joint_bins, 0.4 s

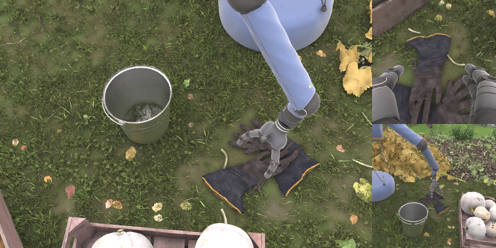R joints 59 26 -120 53 -56 -27 -60, 735 -485 135, 4 -52 -85, -99 -15 4, 146, tips 0 -85 177, 15 84 178, -15 84 178. Torso joints 466. Camera 1312 -914 1680, -47 13 -87, 38 92 -6

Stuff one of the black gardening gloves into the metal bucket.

125 123 125 117 133 131 118 244 128 128 128 128 128 128 128 128 128 128
